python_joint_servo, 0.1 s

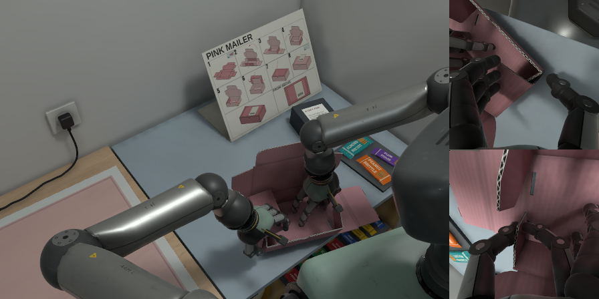R joints 90 22 -121 95 -73 -10 69, 509 -192 36, 6 -26 -96, -8 96 -26, 0, tips 0 -12 145, 23 84 142, 0 3 144, -23 79 144. L joints 70 39 -92 116 -53 -17 95, 438 11 82, 9 -47 -88, -46 76 -46, 65, tips 0 42 145, 23 -41 147, 0 -41 146, -23 -43 147. Torso joints 778. Base. Camera -78 323 1059, 63 -23 -74, -35 -94 0
right.servo_j([1.579, 0.376, -2.104, 1.653, -1.276, -0.170, 1.201])
right.gripper.move(0.000)
right.move_thumb(0.000, -0.012, 0.145)
right.move_index(0.023, 0.084, 0.142)
right.move_middle(0.000, 0.003, 0.144)
right.move_ring(-0.023, 0.079, 0.144)
left.servo_j([1.218, 0.681, -1.608, 2.021, -0.928, -0.291, 1.652])
left.gripper.move(0.065)
left.move_thumb(0.000, 0.042, 0.145)
left.move_index(0.023, -0.041, 0.147)
left.move_middle(0.000, -0.041, 0.146)
left.move_ring(-0.023, -0.043, 0.147)
torso.move(0.778)
base.move(0.000, 0.000, 0.000)

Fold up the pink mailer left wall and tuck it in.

right.servo_j([1.561, 0.336, -2.122, 1.619, -1.294, -0.168, 1.201])
right.move_thumb(0.000, 0.014, 0.131)
right.move_index(0.023, 0.079, 0.144)
right.move_middle(0.000, -0.030, 0.122)
right.move_ring(-0.023, 0.078, 0.145)
left.servo_j([1.179, 0.663, -1.595, 2.090, -0.937, -0.474, 1.901])
left.move_middle(0.000, -0.041, 0.147)
left.move_ring(-0.023, -0.041, 0.147)
